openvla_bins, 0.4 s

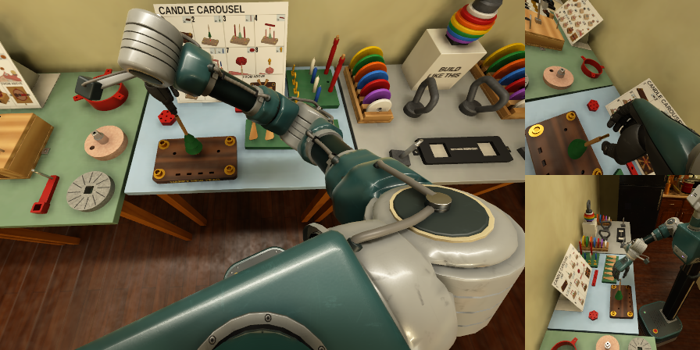R -223 -170 493, 0 37 93, -56 -77 31, 25, tips 15 27 125, 21 67 126, 4 67 126, -13 67 122, -27 69 110. Base. Camera 1448, 0 -42 -91

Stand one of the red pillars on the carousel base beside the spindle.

183 92 127 128 134 142 69 128 128 128 128 128 128 128 128 128 128 128 128 128 128 128 128 128 128
